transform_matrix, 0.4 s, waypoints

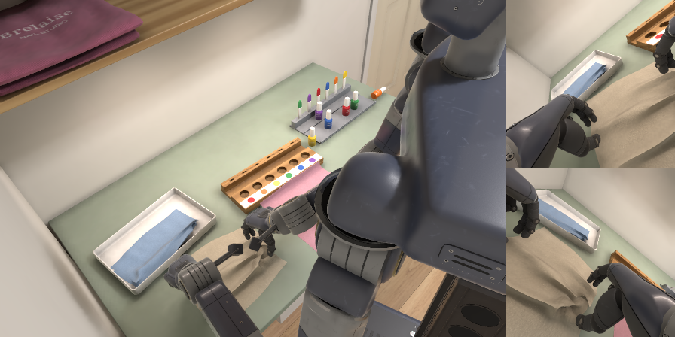R 369 42 42, 3 3 -100, 95 -30 2, 62, tips 15 8 125, 24 85 126, 6 85 125, -10 41 66, -21 40 60. L 449 219 41, 1 -4 -100, -94 33 -2, 21, tips 15 -29 124, 24 -65 125, 6 -65 126, -10 -40 66, -21 -39 60. Base. Camera 25 518 895, 41 -58 -70, -86 -51 -8
right matrix: 0.302 0.953 0.031 0.369 0.953 -0.303 0.027 0.042 0.035 0.021 -0.999 0.042; gripper: 0.062; thumb: 0.015 0.008 0.125; index: 0.024 0.085 0.126; middle: 0.006 0.085 0.125; ring: -0.010 0.041 0.066; little: -0.021 0.040 0.060
left matrix: -0.334 -0.942 0.010 0.449 -0.942 0.333 -0.044 0.219 0.038 -0.024 -0.999 0.041; gripper: 0.021; thumb: 0.015 -0.029 0.124; index: 0.024 -0.065 0.125; middle: 0.006 -0.065 0.126; ring: -0.010 -0.040 0.066; little: -0.021 -0.039 0.060
base: 0.000 0.000 0.000

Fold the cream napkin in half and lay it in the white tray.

right matrix: 0.319 0.947 0.031 0.369 0.947 -0.320 0.037 0.041 0.045 0.017 -0.999 0.039; gripper: 0.037; thumb: 0.015 0.021 0.125; index: 0.024 0.072 0.126; middle: 0.006 0.072 0.125; ring: -0.010 0.041 0.065; little: -0.021 0.039 0.060
left matrix: -0.334 -0.943 0.003 0.446 -0.941 0.333 -0.051 0.221 0.047 -0.020 -0.999 0.038; gripper: 0.037; thumb: 0.015 -0.021 0.124; index: 0.024 -0.073 0.125; middle: 0.006 -0.073 0.125
